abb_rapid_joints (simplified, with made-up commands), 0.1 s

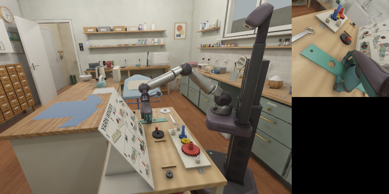R joints -7 52 42 66 6 69 -91, 494 364 -3, 0 0 -100, -55 83 0, 24, tips 16 20 106, 17 74 108, 6 44 67, -10 41 60, -22 41 54. Torso joints 498. Base. Camera 132 1104 469, 43 -84 -33, -90 -44 -4
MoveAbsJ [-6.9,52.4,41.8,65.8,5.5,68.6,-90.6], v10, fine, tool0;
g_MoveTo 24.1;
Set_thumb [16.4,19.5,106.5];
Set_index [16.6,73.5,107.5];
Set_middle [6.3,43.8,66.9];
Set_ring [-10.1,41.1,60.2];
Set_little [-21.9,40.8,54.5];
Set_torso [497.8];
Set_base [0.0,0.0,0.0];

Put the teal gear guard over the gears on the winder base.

MoveAbsJ [-6.9,52.2,41.9,65.7,5.6,69.0,-90.4], v10, fine, tool0;
g_MoveTo 9.5;
Set_thumb [16.4,27.6,104.9];
Set_index [17.7,65.6,105.4];
Set_middle [6.3,43.7,65.8];
Set_ring [-10.1,41.6,58.9];
Set_little [-21.3,41.1,52.9];
